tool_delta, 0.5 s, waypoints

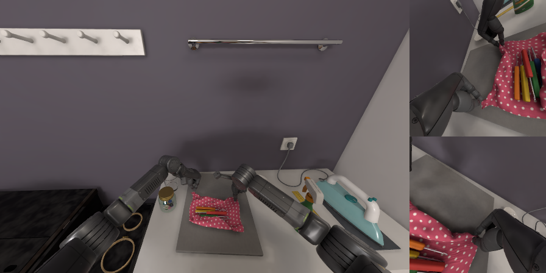R 147 566 467, -3 99 -14, 23 14 96, 0, tips 13 39 124, 17 52 126, 6 45 63, -10 43 56, -22 42 51. L -55 555 510, 0 100 0, -83 0 -55, 0, tips 9 -44 124, 17 -50 125, 6 -45 63, -10 -43 56, -22 -42 51. Base. Camera 822, 0 45 90, 100 0 0

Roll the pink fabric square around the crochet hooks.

R498464474500500500501t504516494i503486494m500500500r500500500l501499501 L488499476t506497500i501502499m500501505r500502505l501502504 B500500500
